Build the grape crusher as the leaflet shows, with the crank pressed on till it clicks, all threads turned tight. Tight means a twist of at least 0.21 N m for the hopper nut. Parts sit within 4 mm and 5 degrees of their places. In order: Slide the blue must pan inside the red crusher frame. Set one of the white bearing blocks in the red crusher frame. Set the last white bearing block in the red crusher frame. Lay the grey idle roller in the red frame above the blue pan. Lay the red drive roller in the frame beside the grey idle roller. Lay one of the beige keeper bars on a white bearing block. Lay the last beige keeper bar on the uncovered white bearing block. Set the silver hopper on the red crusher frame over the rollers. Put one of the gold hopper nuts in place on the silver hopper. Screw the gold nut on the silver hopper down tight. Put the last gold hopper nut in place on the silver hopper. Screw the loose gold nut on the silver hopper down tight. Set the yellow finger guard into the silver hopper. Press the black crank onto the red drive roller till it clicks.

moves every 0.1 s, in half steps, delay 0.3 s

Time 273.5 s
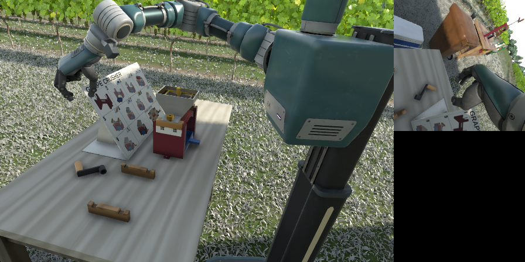C529 R424563404491596526408502461037t514521624i524573625m506573625r490540566l478539560e495510472

R499502497
R480514496500496494500
R458532492500490487500
R438546490499488483500
R429556491500486481500
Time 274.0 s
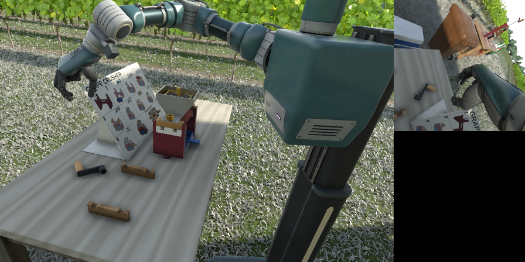C529 R424564404491596526408502461037t514521624i524573625m506573625r490540566l478539560e494510471

R433566492498486480500
R444576496498488482500
R469588504498494482500e474550458
R488594511495500484500e484550471
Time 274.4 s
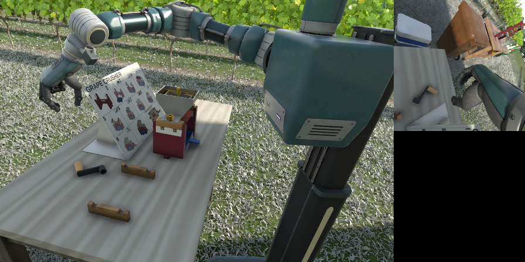C529 R410574403502597526413515452037t514521624i524573625m506573625r490540566l478539560e486517461

R502596518494502485500e492554485
R508594522494504485500e496556488
R509584522496506486500e496548486
R509576518498504489500e497544484
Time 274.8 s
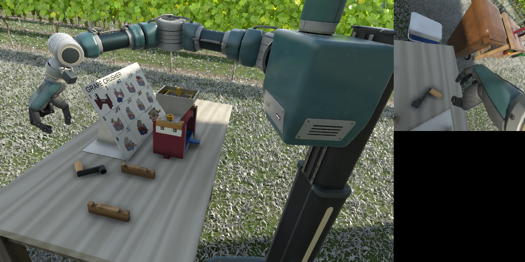C529 R404593404515596523418525449037t514521624i524573625m506573625r490540566l478539560e482528455

R508562513497504491500
R509550511496504492500
R508536509497502495500
R506526506
